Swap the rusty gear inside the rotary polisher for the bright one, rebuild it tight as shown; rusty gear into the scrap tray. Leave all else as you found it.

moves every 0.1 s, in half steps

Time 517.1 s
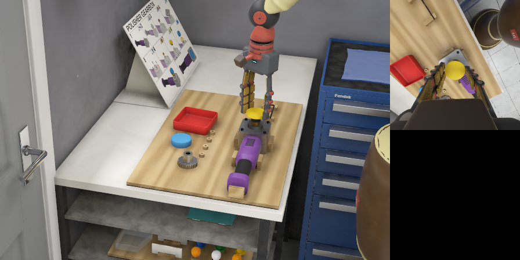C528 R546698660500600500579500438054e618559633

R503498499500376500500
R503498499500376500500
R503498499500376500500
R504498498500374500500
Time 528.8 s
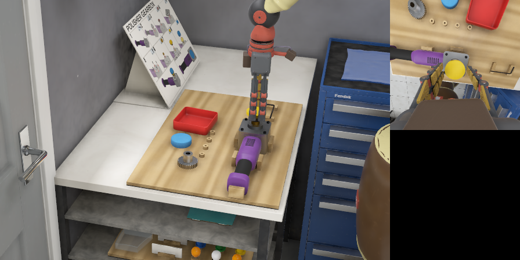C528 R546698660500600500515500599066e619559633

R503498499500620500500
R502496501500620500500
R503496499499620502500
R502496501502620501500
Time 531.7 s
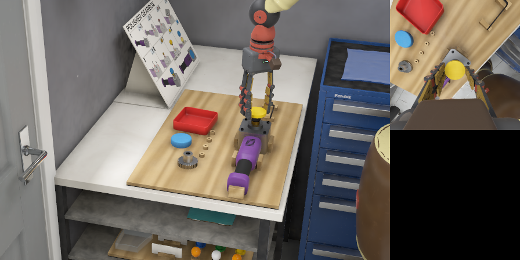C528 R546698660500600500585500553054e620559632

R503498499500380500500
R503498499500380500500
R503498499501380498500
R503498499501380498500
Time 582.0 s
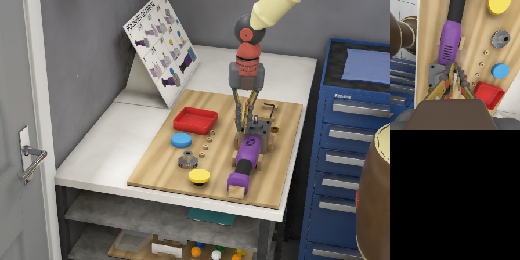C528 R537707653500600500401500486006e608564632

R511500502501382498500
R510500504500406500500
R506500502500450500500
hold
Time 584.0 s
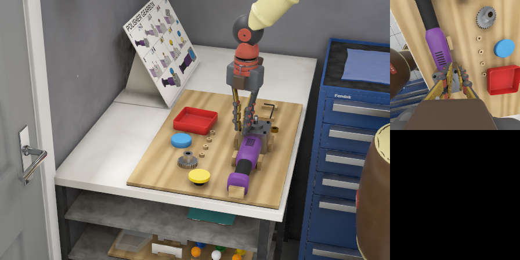C528 R536707653501600500415501553014e608565632

R496498507500620500500
R497496508502618501500
R500496507502618501500
R501496506499620502500
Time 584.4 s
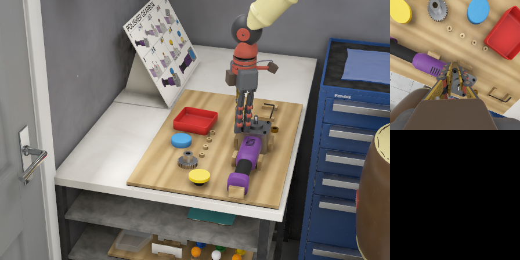C528 R535707654500600500483500598014e607565633

R503496507499620502500
R502498508500618500500
R505498508500618500500
R506498506500618500500
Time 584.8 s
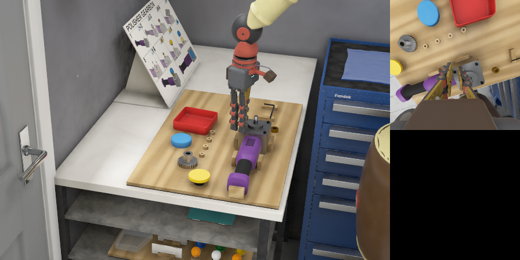C528 R535707655500600500561500579014e607565634

R508496505500610500500
R505496503500572500500
R504496500500530500500
R503498499
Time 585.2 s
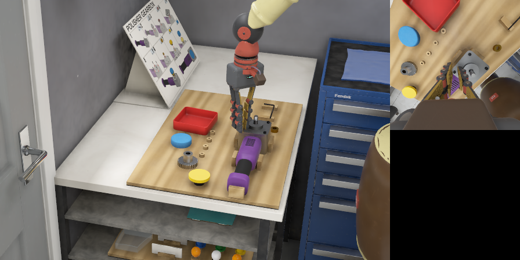C528 R536707656500600500589500546014e607565634

hold
hold
R502496501500500500486
hold
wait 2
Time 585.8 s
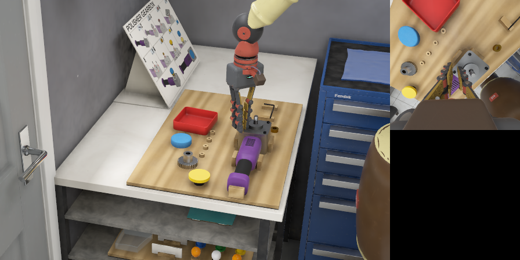C528 R536707656500600500588500547011e607565634

hold
hold
hold
hold
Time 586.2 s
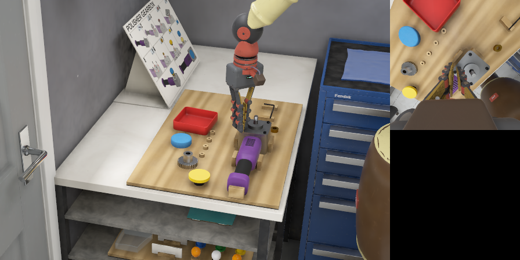C528 R536707656500600500588500547007e607565634

R503498499500476500500
R501498498500434500500
R500498496500400500500
R500498496500388500500
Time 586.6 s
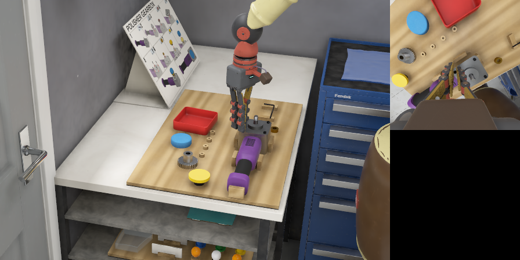C528 R535707655500600500565500576007e607565634

R502498494500384500500
R503498495500384500500
R503498495500386500500
R506498494500386500500
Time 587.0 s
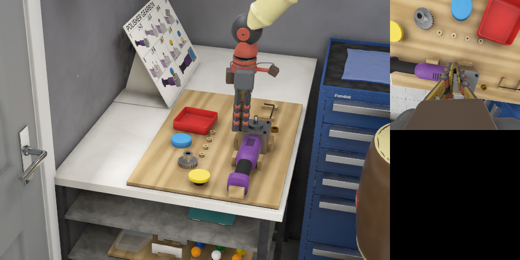C528 R535707654500600500490500600007e607565633

R506498494500384500500
R508498495501386498500
R509498496499386497500
R509498496499386497500
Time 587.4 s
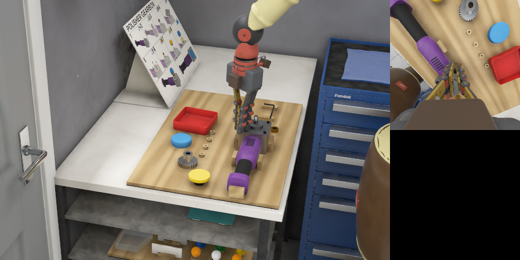C528 R535707653500600500422500562007e608565632

R510498499500386500500
R510498499500386500500
R511498502500386500500
R511498502500386500500
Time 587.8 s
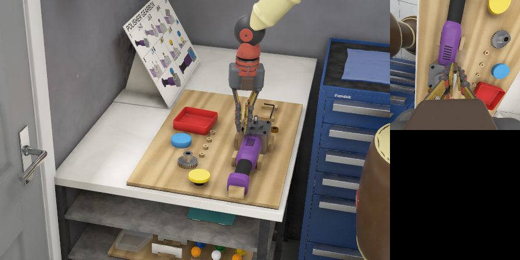C528 R537707653500600500401500487007e608565632

R510498504500386500500
R508498505501386498500
R507496504501410498500
R505494503500454500500
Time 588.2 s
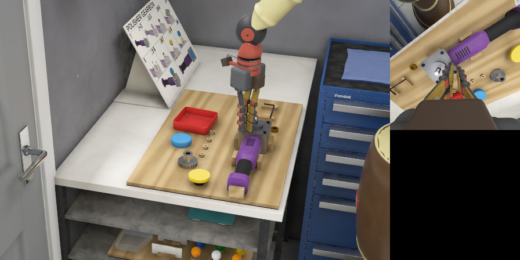C528 R538707653500600500436500423007e609564632

hold
R504492500
R504490500500500500500
hold
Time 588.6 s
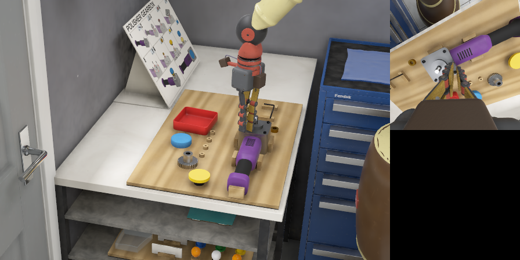C528 R538707653500600500441500419007e610564632

hold
hold
R502492501500502500510
R502492501500502500508
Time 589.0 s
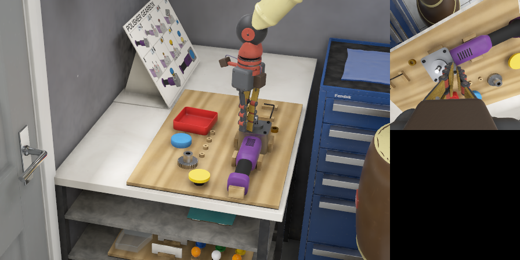C528 R538707653500600500441500419007e610564632

hold
hold
hold
R502494501
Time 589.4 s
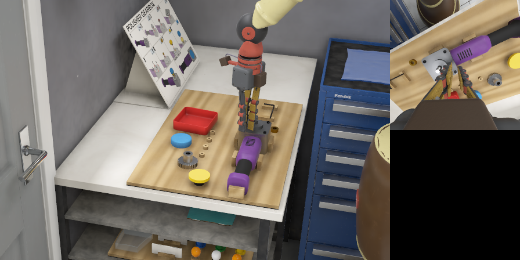C528 R538706653500600500441500419015e610564632

R500500500500524500500
R498504499500568500500
R497504498500602500500
R497500498500616500500
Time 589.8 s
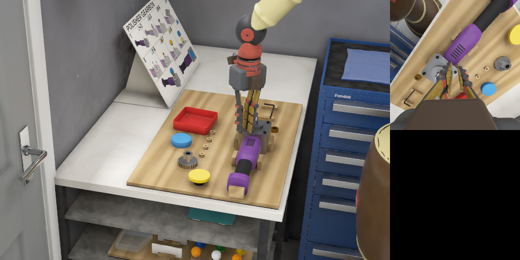C528 R537707653500600500410500457015e609564632

R497498498500616500500
R496496500500616500500
R497498501500616500500
R496496502500618500500
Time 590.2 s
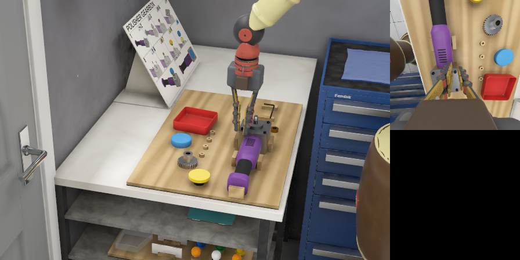C528 R536707653500600500407500537015e608565632

R498498503500618500500
R497496505500616500500
R498498506500616500500
R498498506500616500500
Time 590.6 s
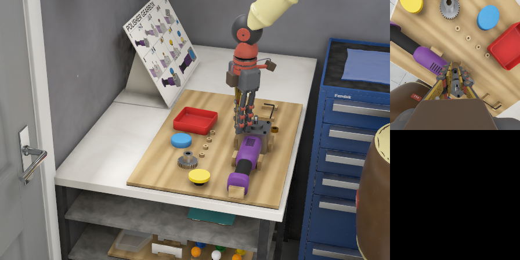C528 R535707654500600500463500593015e607565633

R501498506500592500500
R502496504500550500500
hold
hold
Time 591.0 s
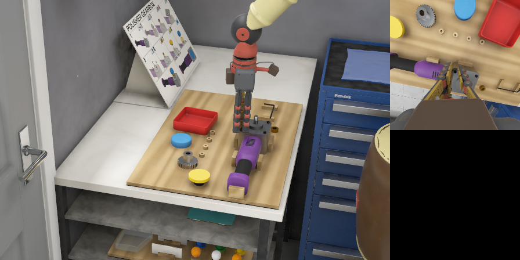C528 R535707654500600500495500600015e607565633

hold
R502498501500498500485
Re487496501
hold
hold
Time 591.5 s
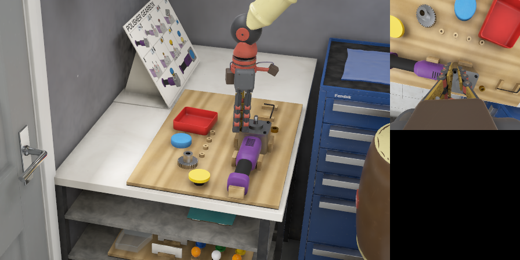C528 R535707654500600500494500600011e606565633

hold
hold
hold
hold
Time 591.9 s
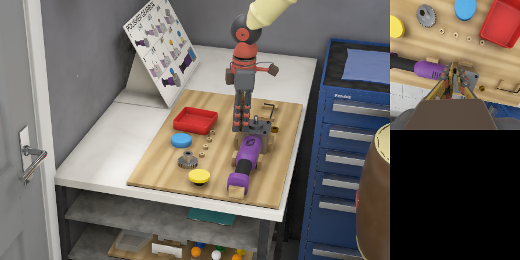C528 R535707654500600500494500600007e606565633

hold
hold
R504496498500476500500
R505496496500434500500
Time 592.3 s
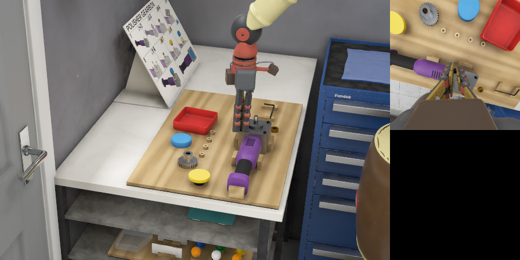C528 R535707654500600500483500599007e607565633

R506496494500398500500
R506496494500384500500
R508498495500384500500
R508498495498384499500
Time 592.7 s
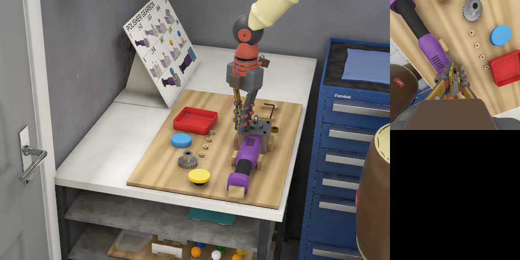C528 R536707653500600500418500557007e607565632

R508498498498384499500
R508496498500384500500
R510496499500384500500
R509496501500384500500
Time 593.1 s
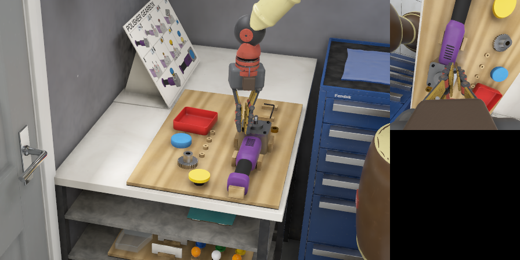C528 R537707653500600500402500479007e608564632

R508498503500384500500
R510498504500384500500
R507496504500406500500
R505494503500450500500
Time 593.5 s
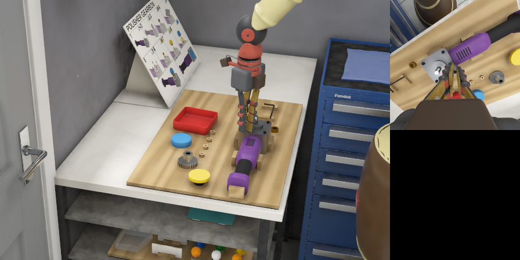C528 R538707653500600500440500420007e609564632

R504492500
R503492499
R503492499
hold
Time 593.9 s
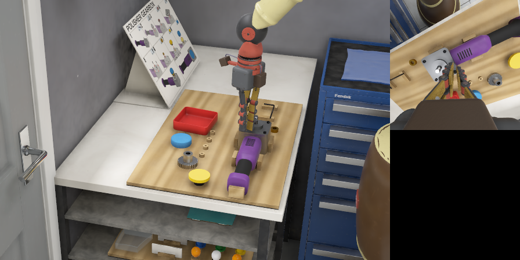C528 R538706653500600500441500419007e609564632

hold
hold
R502494501
R502488501
R501478503500504500500
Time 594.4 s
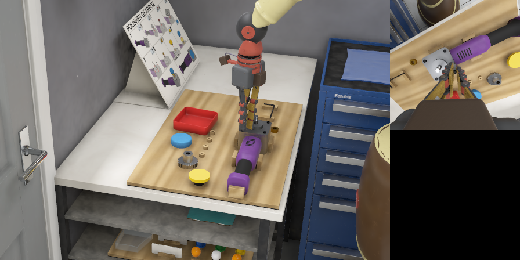C528 R538705653500600500441500419007e610563632

R499470502500508500500
R492470505500520500500
R484476506500536500500
R474486512498556499500
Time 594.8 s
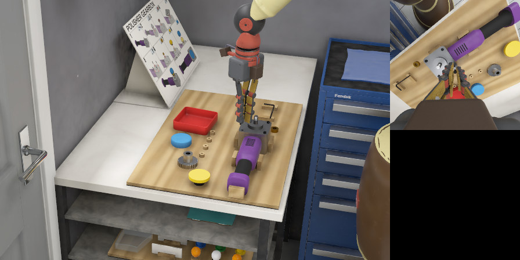C528 R536700654500600500427500432007e611562632

R466496516500572500500
R462504519500584500500
R459510519502592501500
R457514520501596503500
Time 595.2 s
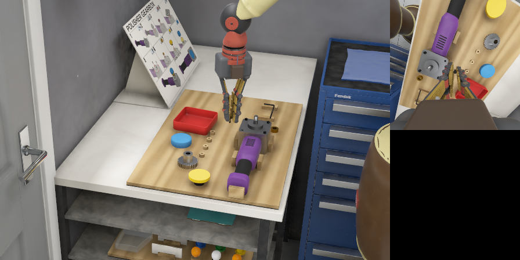C528 R527702658501600500401501485007e605565634

R457518520501598503500
R457522520499598502500
R458526518500596500500
R461532516502588501500
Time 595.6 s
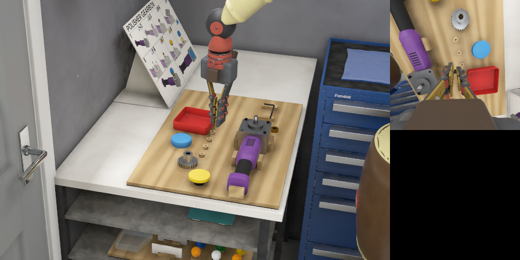C528 R518707662501600500414501551007e596571637

R467536515502576501500
R476534511501558503500
R486530508501538503500
R495520504501520503500
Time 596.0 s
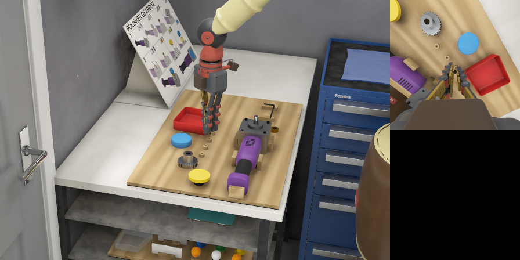C528 R513715664500600500438500578007e590577640

R500510500500508500500
R502502501
hold
hold
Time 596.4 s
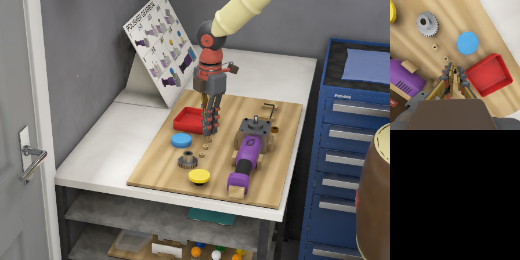C528 R513716664500600500439500579007e589579640

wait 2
R502502501
R501508506
R501512506
R501510503
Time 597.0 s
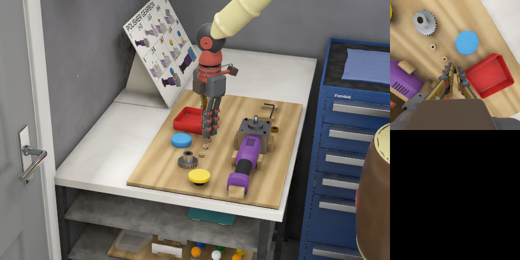C528 R512718665501600500439500579007e588580641

R503504499
hold
R503496499
hold
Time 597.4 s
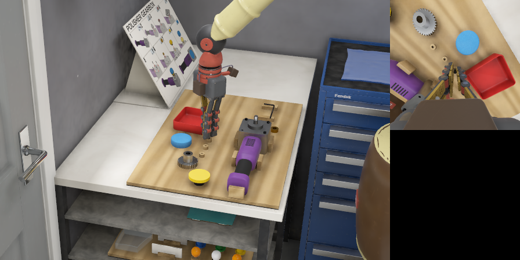C528 R513719664500600500439500579007e588580641

hold
R502504501
R503510499
R503508499
hold
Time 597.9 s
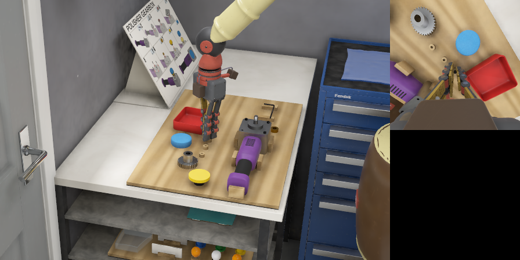C528 R512720664500600500439500579007e587581641

hold
hold
R503498499500502500510
R503498499500502500506
hold
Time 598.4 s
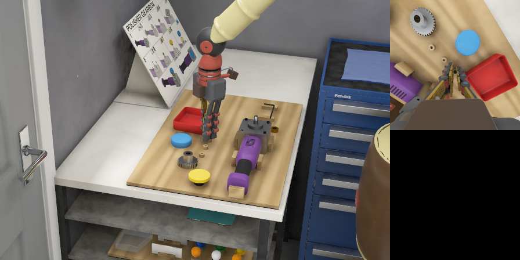C528 R512720664500600500440500580007e587581641

hold
hold
hold
R504492500
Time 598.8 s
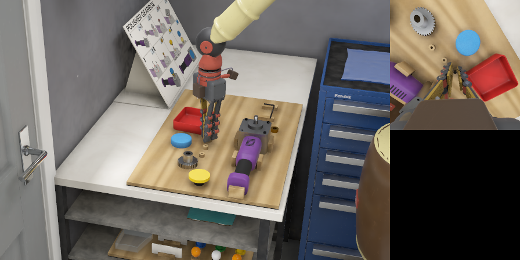C528 R513721664500600500440500580013e587581641

R506484502500504500500
R516466501499514502500
R528446501499528502500
R547428501500546500500
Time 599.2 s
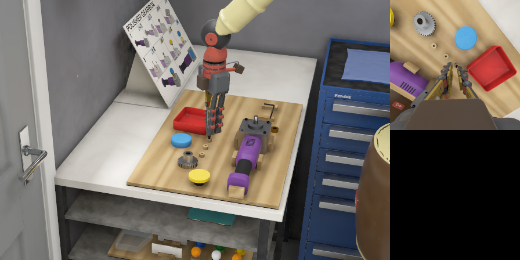C528 R516713664500600500451500587013e591577640

R565418501500566500500
R584416502500584500500
R598424503501596498500
R603440502499602497500
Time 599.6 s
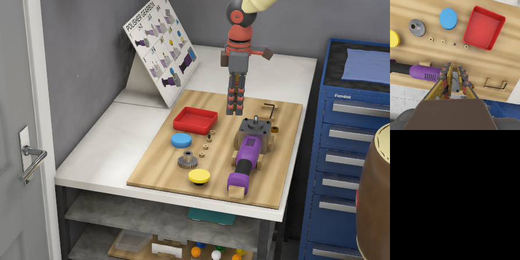C528 R534698665499600501508499600013e608564636

R603460502499604497500
R596484502498598499500
R587508501498588499500
R570526502499570497500
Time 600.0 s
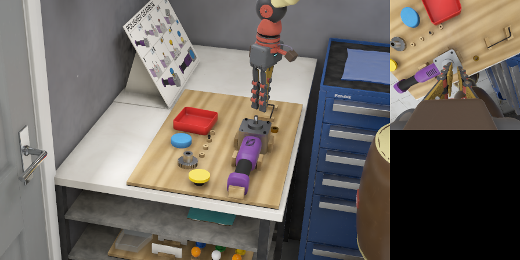C528 R552696665499600500567501574013e623557633

R549538501499548497500
R531538500499528497500
R516528501498514499500
R507514500500506500500
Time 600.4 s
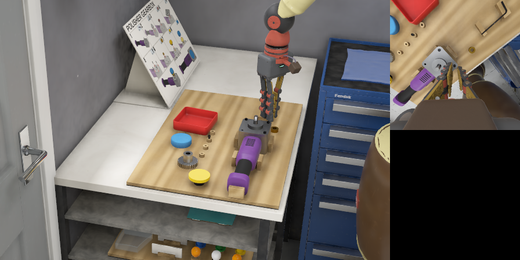C528 R557704665500600500580500560013e622559635

R506504499
hold
hold
R500496500
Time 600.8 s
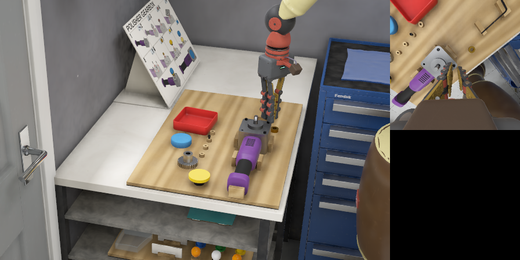C528 R557704665500600500580500560013e622559635

hold
hold
hold
R501506498
R499514497
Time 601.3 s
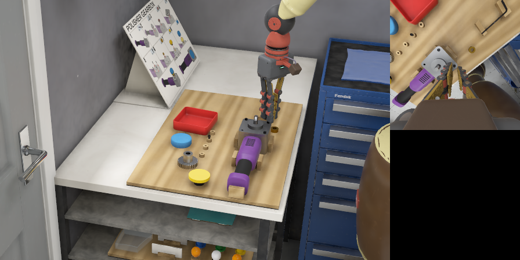C528 R557704665500600500580500560013e622559635

R499518497
R500512500500504500500
R503506499500524500500
R501500498500540500500
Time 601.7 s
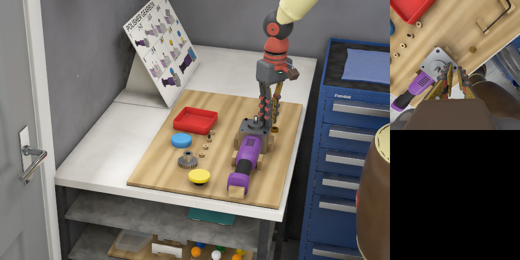C528 R556708665500600500584500555013e620560636

R501498498500534500500
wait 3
R503498499500500500487
hold
hold
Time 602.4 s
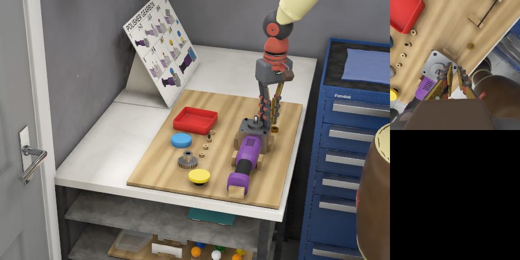C528 R556708665500600500591500542013e619561636

hold
hold
hold
hold
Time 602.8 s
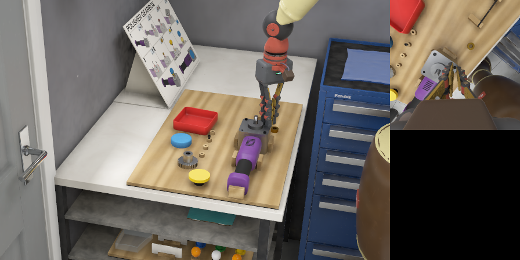C528 R556708665500600500591500542007e619561636

hold
hold
hold
R502496501500474500500
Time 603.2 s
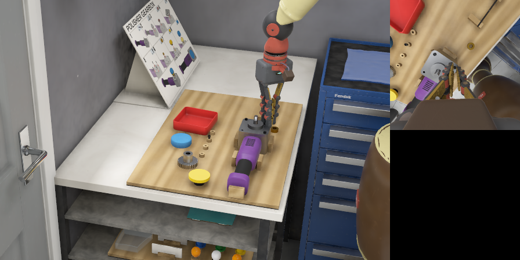C528 R556708665500600500591500542006e619561636

R505494503500430500500
R504494505499394502500
R504494505499382502500
R503494507502380501500
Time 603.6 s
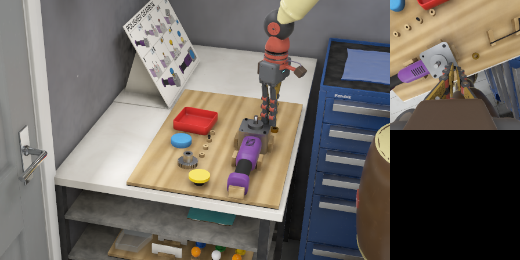C528 R557708665500600499550501587006e620561636

R501494506502380501500
R501494506502380501500
R500496504502380501500
R498496503502380501500
